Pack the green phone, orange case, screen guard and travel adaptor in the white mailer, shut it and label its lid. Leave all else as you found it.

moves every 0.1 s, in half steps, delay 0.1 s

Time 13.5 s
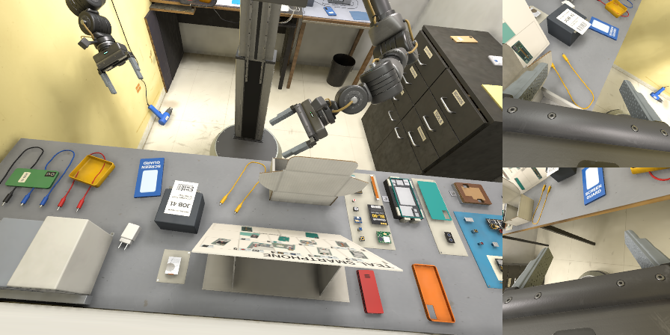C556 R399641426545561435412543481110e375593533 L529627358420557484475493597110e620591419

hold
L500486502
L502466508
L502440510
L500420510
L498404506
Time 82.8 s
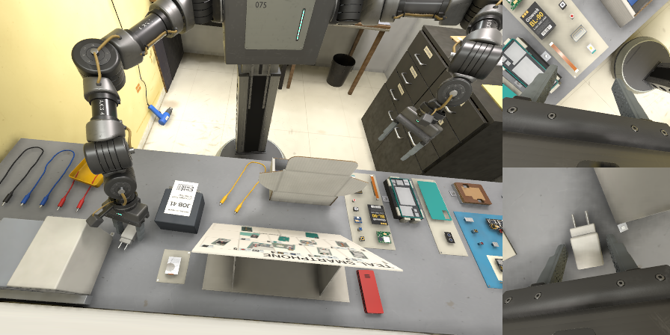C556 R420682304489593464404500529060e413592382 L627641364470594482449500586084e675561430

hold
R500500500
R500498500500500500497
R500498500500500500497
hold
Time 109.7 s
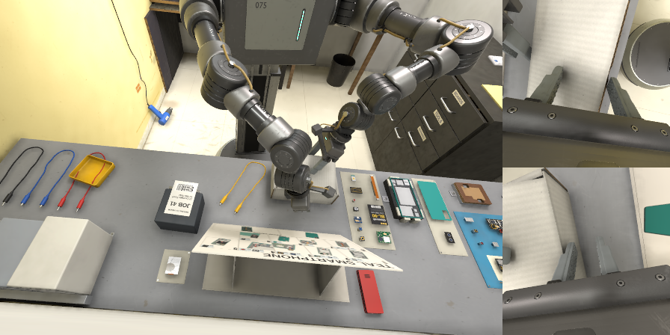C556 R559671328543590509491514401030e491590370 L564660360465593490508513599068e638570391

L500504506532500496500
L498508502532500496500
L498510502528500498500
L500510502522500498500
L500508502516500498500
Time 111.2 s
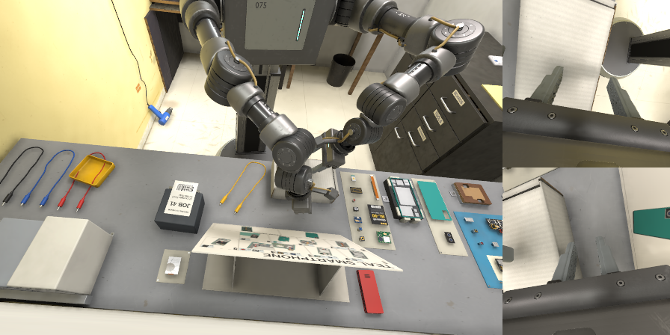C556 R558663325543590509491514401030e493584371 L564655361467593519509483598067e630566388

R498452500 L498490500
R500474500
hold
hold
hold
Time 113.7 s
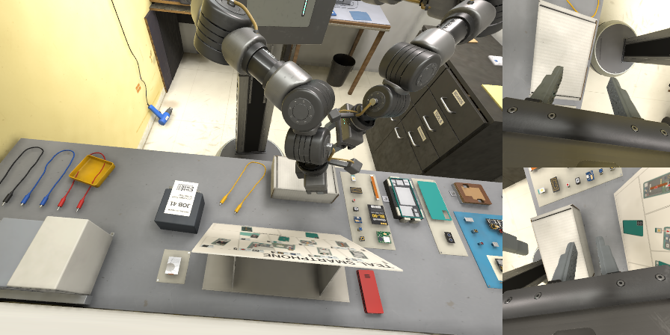C556 R557635325545589507486515402030e487560369 L568634360467593517509485598053e633545389

R482506506504532490500 L584528479488498500500
R478506506504536490500 L594532477488500502500
R478504506504536490500 L596532479488500502500
R476506508502536488500 L594530481488500500500
R476506508502536488500 L588530481488500500500
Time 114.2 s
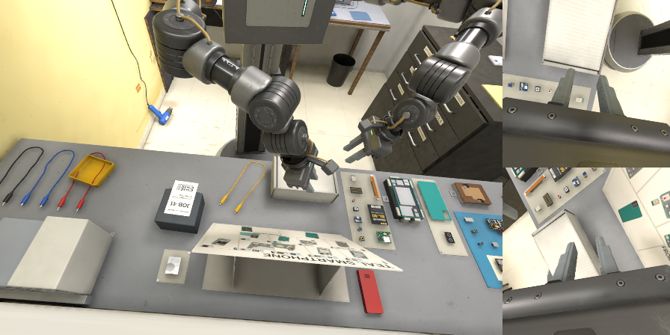C556 R552636326553585494458520412030e465567366 L592642355466594507508495600034e648549397

R474506508504536488500 L564522485492500500500
R474508508504536488500 L544516488494498500500
R472510508502536486500 L522508494
R472508508502536486500
R472508508502536486500 L500498500
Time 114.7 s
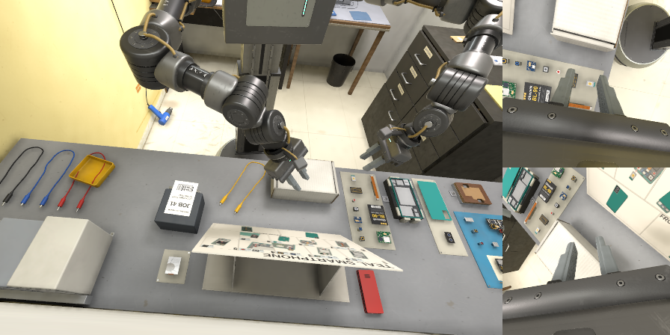C556 R545638328558578477434529431030e449577369 L602646352466594503508500600034e653552400

R470508508500536486500
R470508508500536486500
R470510508500534486500
R470510508500534486500
R468510508500536486500
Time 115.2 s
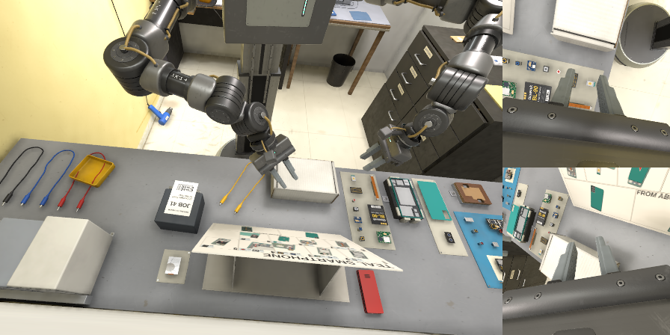C556 R537641330557571459419539455030e436586374 L602646352466594502507500600034e653552400

R466512510500534486500
R464512510500534484500
R464512510498534484500
R462512510498534484500
R460512510498534484500
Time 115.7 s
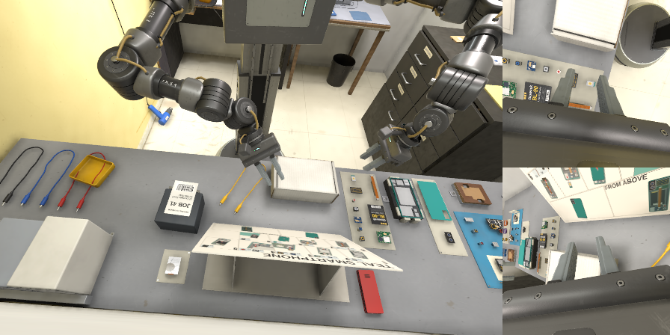C556 R527644332550563441416550482030e427596381 L602646352466594502507500600034e653552400

R458514510498534482500
R454514512498534482500
R452516512498534482500
R452516514498534482500
R448516513498534482500
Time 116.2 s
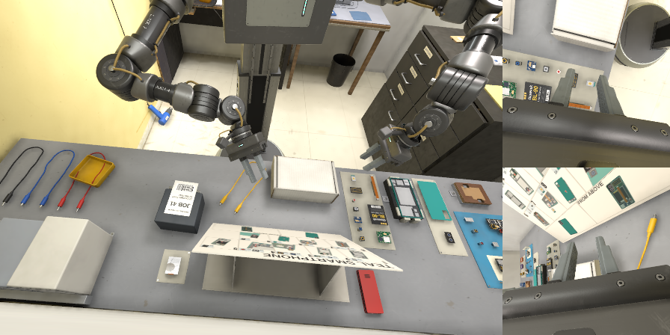C556 R515648335539555427423564507030e418607391 L602646352466594502507500600034e653552400

R446516513496532482500
R444516513496532482500
R442518515496534480500
R438518515496534480500e502540536
R436518515496532480500
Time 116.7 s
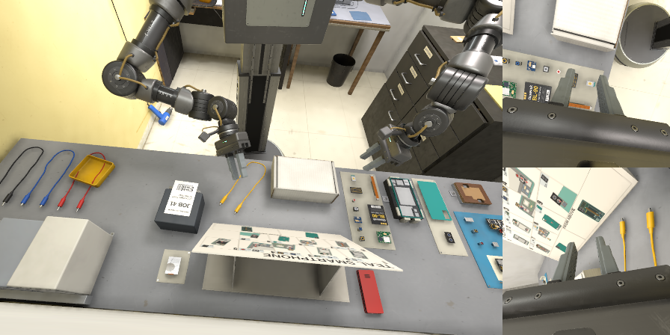C556 R500653340525549416441576527030e414617402 L602646352466594502507500600034e653552400

R434518513496532478500
R434520515496532478500
R432518515494532478500
R432518515494532478500e501550564
R432518513496532478500e499550576
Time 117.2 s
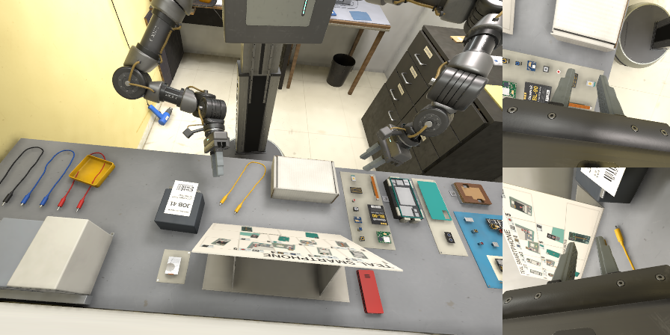C556 R482658344509543410467586538030e413627415 L602646352466594502507500600034e653551400

R432518513496532478500e497544576
R432518513496530476500e495532572
R436518513496530476500e495526564
R442516509496526478500e497518552
R456512508496520484500e498514540
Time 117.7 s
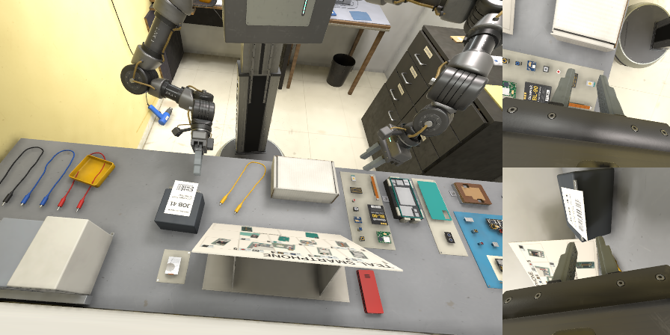C556 R465663347494541409497591541030e411635433 L602646352466594502507500600034e653551400

R468508506498514488500e500510526
R484504504498508494500e502506514
hold
hold
hold
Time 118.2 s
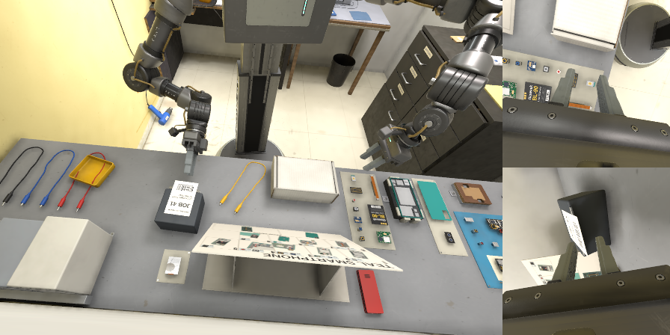C556 R460664348490540409505592540030e411636436 L602646352466594502507500600034e653551400

R500500486
R498502474502500500500
R496502468
R496500470
R496500472
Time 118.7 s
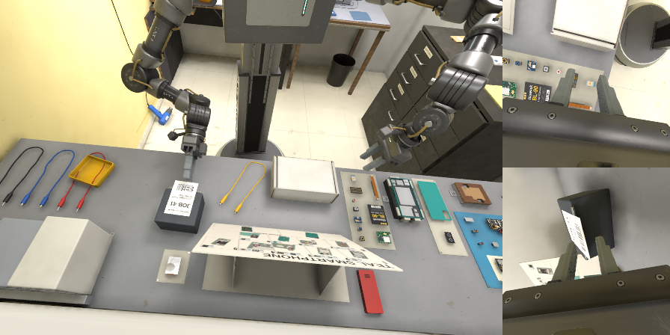C556 R460664342489541409505591540030e411635433 L602646352466594502507500600034e653551400

R496498476500500500470
R498496484
R500494492
R500492496
R500492496
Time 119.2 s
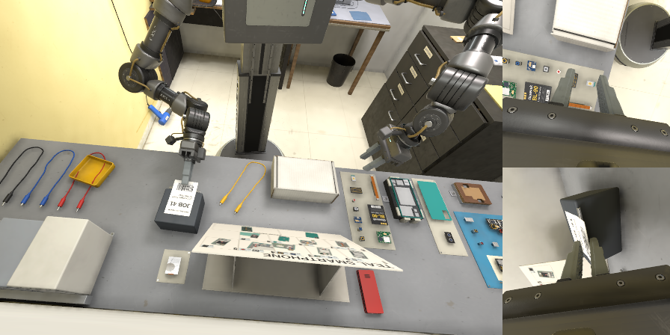C556 R459663338489540409505591540001e410633430 L602646352466594502507500600034e653551400

R500496498
hold
hold
R500488498
R500476496
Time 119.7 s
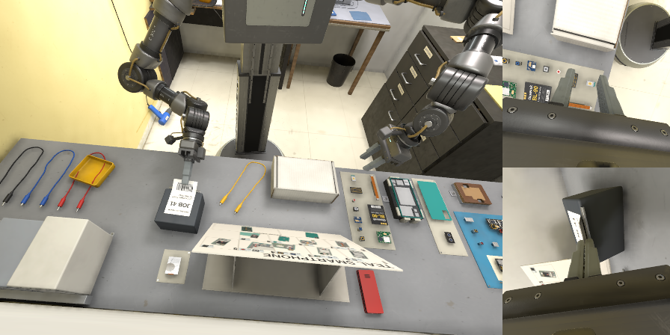C556 R459662338489541409505591541000e410633430 L602646352466594502507500600034e653551400

R500468494
R500468494
R498460492
R498452492
R498446494e496488480
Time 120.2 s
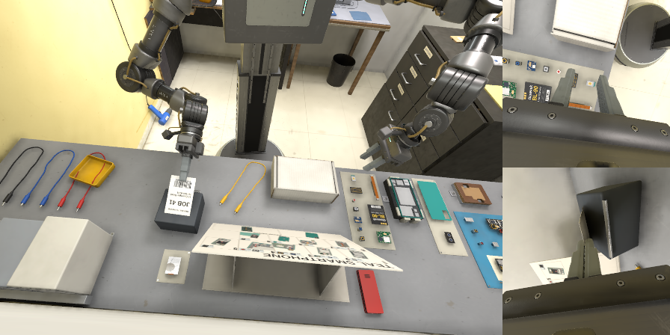C556 R459652336489541409505591541000e409631427 L602646352466594502507500600034e653551400

R504444500500498500500
R520450506500490500500
R538460508498482500500
R556476509498474500500
R572490507500466500500
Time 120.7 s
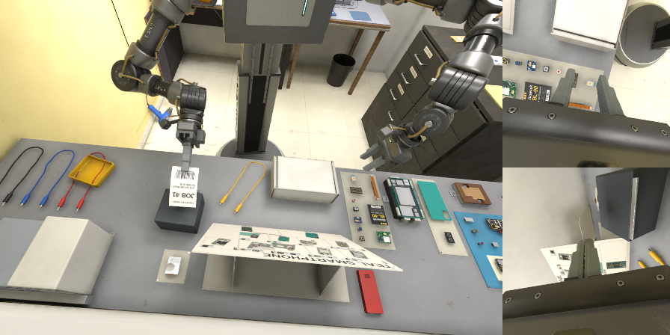C556 R466640337500540408500592540000e407627423 L602646352466594502507500600034e653551400

R578498507502462500500
R578500511502462500500
R578500513500462500500
R580502513500462498500e484456468
R578502513502462498500e490458464
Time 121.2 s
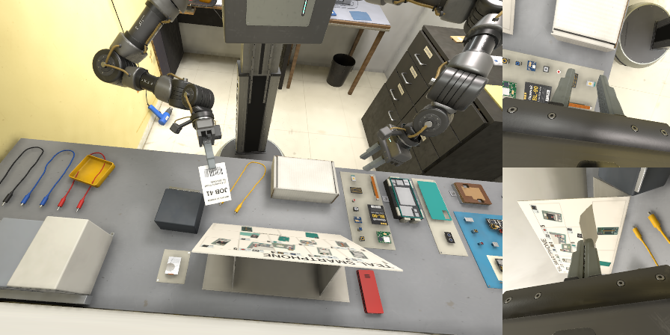C556 R487640339529540413486592538000e400616417 L602646352466594502507500600034e653551400

R578502513502460500500
R578504515502460500500
R578504515502460500500
R578502515502462500500
R576502515502462500500
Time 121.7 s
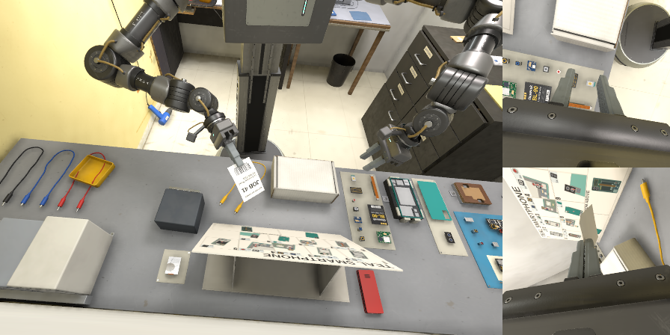C556 R507640343557541429474591532000e403610408 L602646352466594502507500600034e653551400

R576504515502462500500
R576504515502462500500
R574502517500462500500e534486456
R574502517500462500500
R572504517500462502500
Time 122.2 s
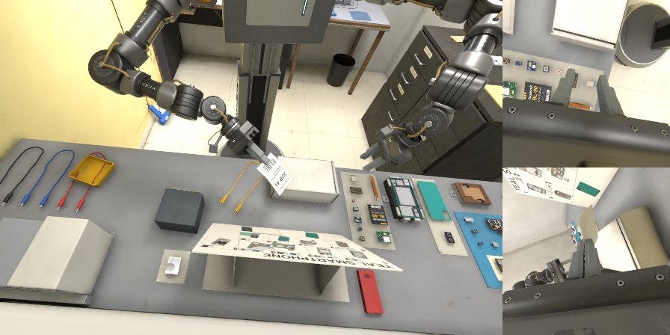C556 R527641347577541452465591522000e411608397 L602646352466594502507500600034e653551400

R572504517500464500500
R572506519502464500500
R570506519502464500500
R568504517500464500500
R562506517500468502500
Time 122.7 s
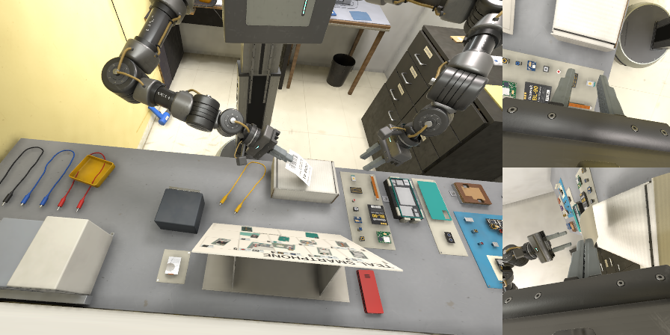C556 R545642351589542480459591509000e425607387 L602646352466594502507500600034e653551400

R548506512500474502500
R532504508500482500500
R516502506500490500500
hold
hold
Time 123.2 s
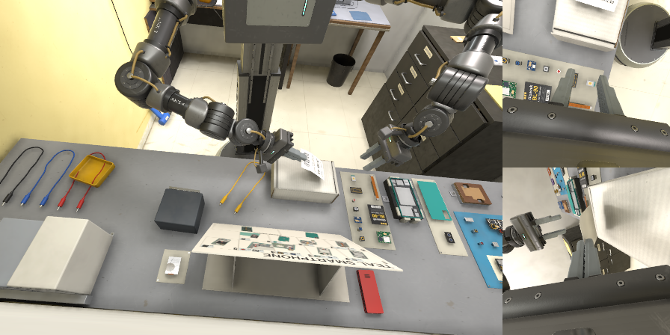C556 R553643353590542493458591503000e433605383 L602646352466594502507500600034e653551400

hold
R500518500 L480506500
R500534500 L458512500
R496542500 L434518499
R492538500 L418524499
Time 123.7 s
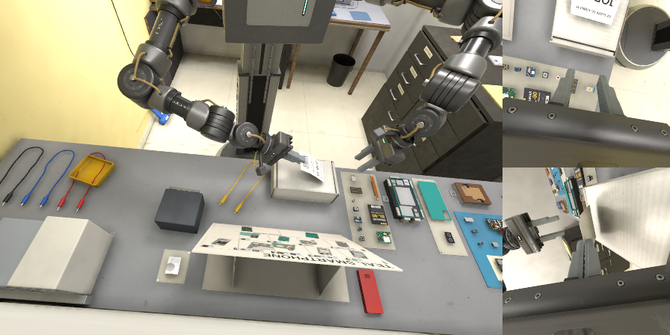C556 R553649353590542493458591503000e434608384 L595648352466594502507500600034e649553397

R488538502 L414528499
R488534502 L418528499
R488534502 L434530501
R490532502 L448532503e464522480
R492528500 L458534502e468522482
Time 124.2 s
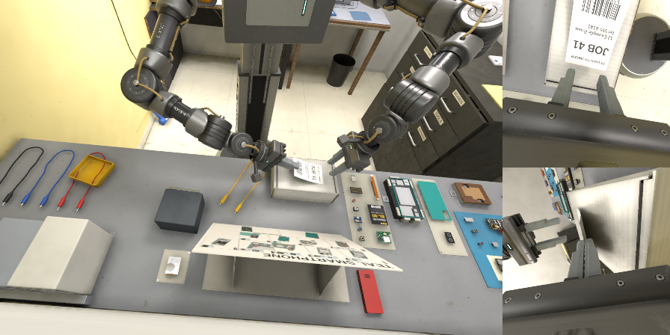C556 R550658354590542493458591503000e433612387 L575656352466594503507500600034e637560390

R494524500 L462536502e468522484
R498514500 L474530502e478520492
L486524502
L496520502
L500518502
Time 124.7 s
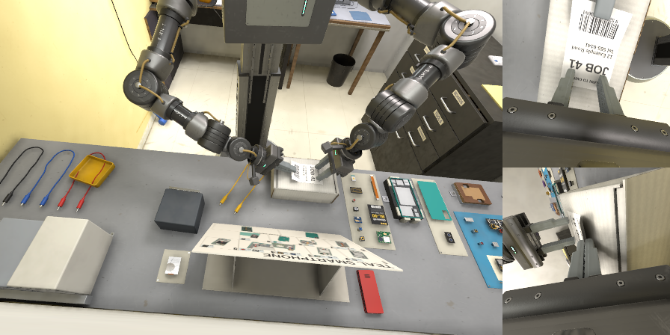C556 R549661354590542493458591503000e434614388 L569663352466594502507500600034e632565387

hold
hold
hold
hold
R500494500502500498514 L502508500
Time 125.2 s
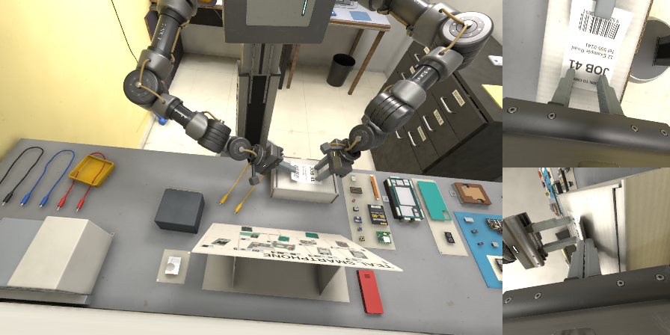C556 R549662354590543493458590503000e434614388 L569664352466594502508501600034e632565387

R500492500
R498492500
R494498500
R482498502e484488500
R470498502
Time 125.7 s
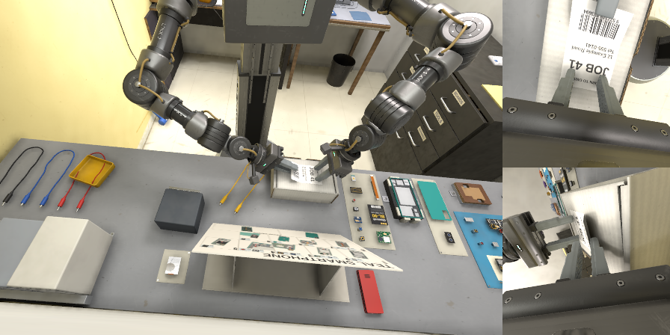C556 R548661354591542493458591504014e432613388 L569664352466594502508501600034e632566387

R464494504
R462486508500500500540 L500504502
R450472513500500500540 L488496502
R434458519500500500540 L474488504
R416454521500500500540 L458488506
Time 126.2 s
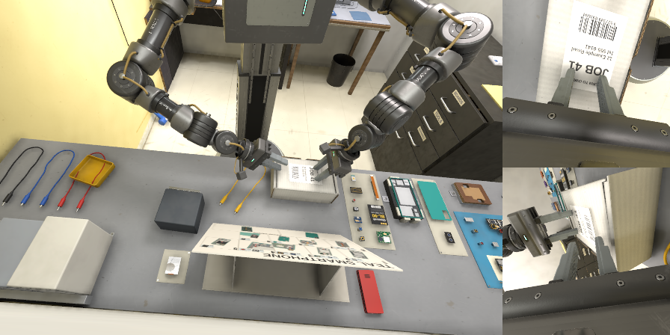C556 R536655357590542492458591504041e419608391 L567663352466594502507500600034e630565386

R408456521500498500529 L452496506
R406460519 L466508504
R414464517 L484516500
R436474513 L498514500
R456480508 L500504502
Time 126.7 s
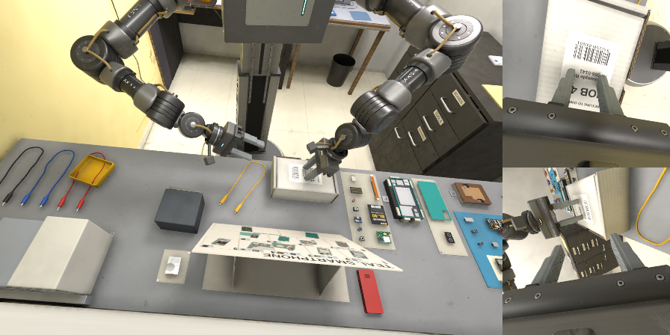C556 R513645362590542493458591503070e400598401 L560664353466594502507500600034e625566385

R476490504 L490496502
L476488504
L458488504
L452496504
L466508504
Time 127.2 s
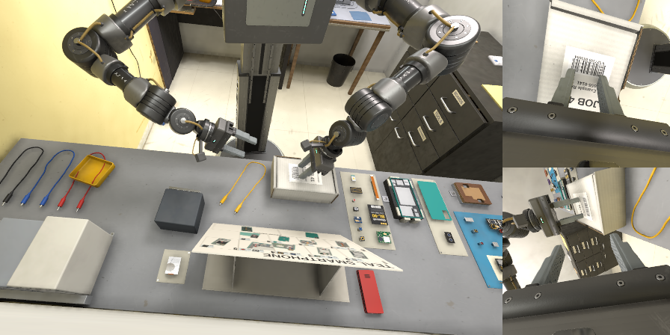C556 R510644362590542493458591503070e398596403 L552663353466594503507500600034e620566383

L486516502
L498514500
hold
hold
hold
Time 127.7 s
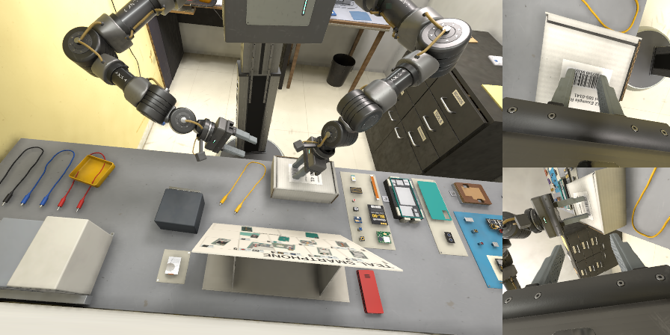C556 R510644362590542493458591503070e398596403 L550664354466594502507501600034e619568383

hold
hold
L502486500
L508464500502500500535
L528452498
L554452499
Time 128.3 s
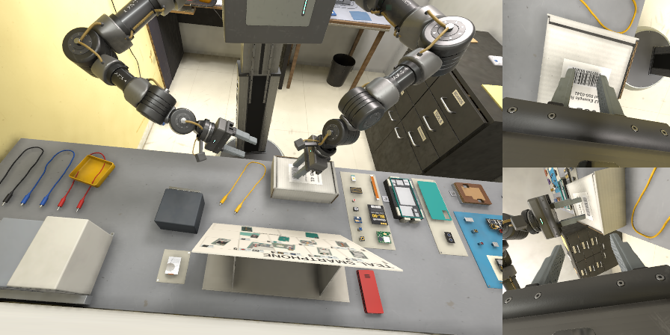C556 R510644362590542493458591503070e398596403 L551659353466594503507500600034e622563383

L580458499
L596462497
L602466497
L598464497
L596464497
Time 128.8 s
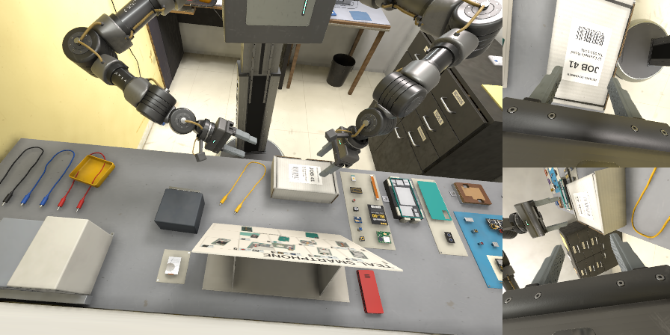C556 R510644362590542493458591503070e398596403 L574649353466594502507500600069e640555391

L598464497
L596466497
L588468497e542468534
L568478499
L546484498
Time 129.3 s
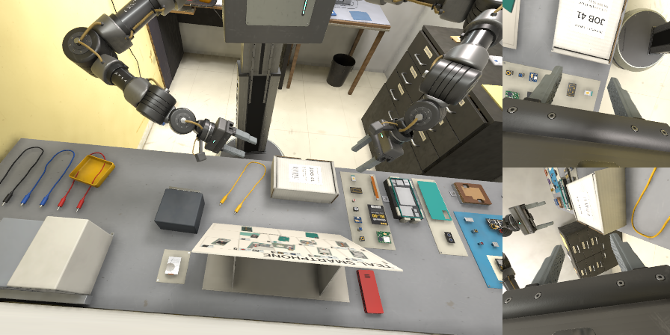C556 R510644362590542493458591503070e398596403 L598640352466594502507500600069e652548400

L522492500
hold
L500500500
hold
hold
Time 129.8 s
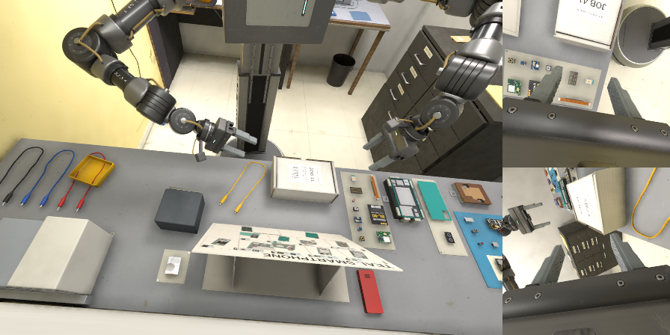C556 R510644362590542493458591503070e398596403 L602639352466594503507500600069e653547401

hold
hold
hold
hold
hold
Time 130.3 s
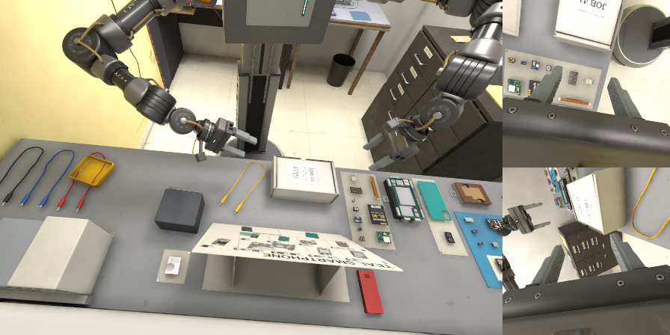C556 R510644362590542493458591503070e398596403 L602639352466594503507500600069e653547401

done
